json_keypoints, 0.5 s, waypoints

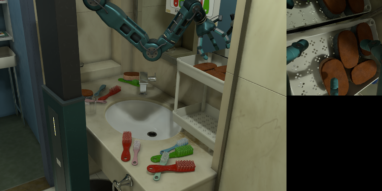R 498 -367 438, 26 -50 -82, -78 -62 13, 111, tips 0 -64 153, 55 32 153, -55 32 152. Base. Camera -634 -1218 855, 57 70 -43, 78 -62 3
{"arm": {"points": [466.4, -306.6, 537.3, 548.7, -326.4, 430.0, 447.0, -407.4, 447.0], "thumb": [0.0, -63.7, 152.9], "index": [55.4, 32.0, 152.8], "middle": [-55.4, 32.0, 152.5]}, "base": [0.0, 0.0, 0.000]}

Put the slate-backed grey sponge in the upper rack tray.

{"arm": {"points": [486.9, -167.7, 529.5, 584.3, -153.1, 434.5, 520.3, -267.9, 442.5], "thumb": [0.0, -63.9, 152.9], "index": [55.4, 32.7, 152.8], "middle": [-55.4, 32.7, 152.5]}, "base": [0.1, 0.0, 0.000]}
